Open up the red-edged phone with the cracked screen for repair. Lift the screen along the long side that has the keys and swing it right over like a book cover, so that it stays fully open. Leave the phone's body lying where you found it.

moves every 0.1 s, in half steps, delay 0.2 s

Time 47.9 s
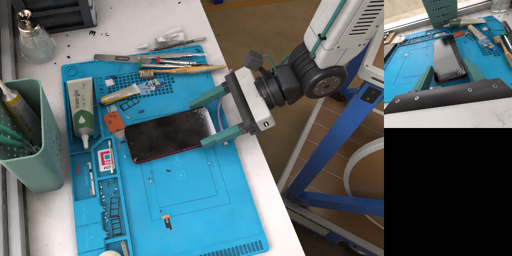C560 R512651342414544476473499596073

R505532495511498475500
R505532495513498473500
R507532495511498475500
hold
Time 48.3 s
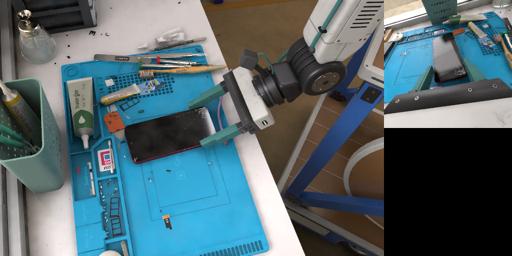C560 R512651342416550477473500596073

R507532495507496489500
hold
hold
R507530495510496483500
R505530495511496477500
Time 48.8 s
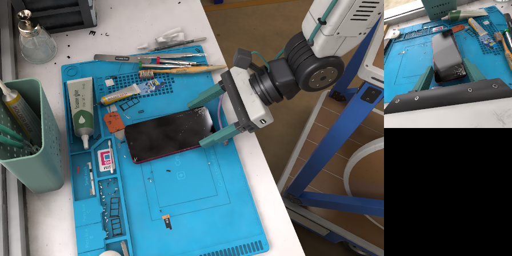C560 R512652342420556478473500596073

R505530495511496477500
R505530495511496479500
hold
hold
